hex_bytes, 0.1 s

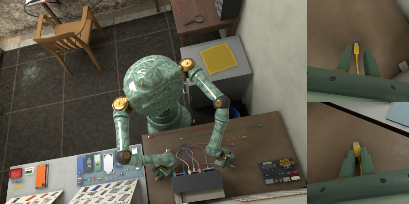R -259 1561 94, -45 77 -46, -72 -1 69, 14. L 223 1533 161, 55 77 -33, -52 0 -86, 25. Base. Camera 1577, -17 91 38, 98 18 0

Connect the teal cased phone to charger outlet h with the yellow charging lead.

800800800800800800FFF7E780184F800800800C5C800800800
